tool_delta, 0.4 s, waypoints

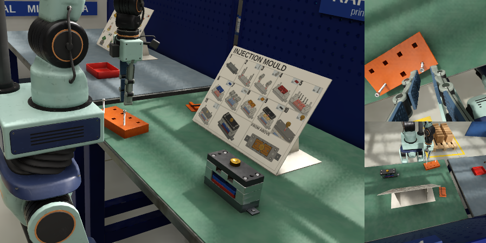R -141 420 1169, 0 100 -1, 46 -1 -89, 23. Base. Camera 548, 3 39 92, 100 -8 0

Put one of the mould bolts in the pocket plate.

R499493507501500500500 B500500500
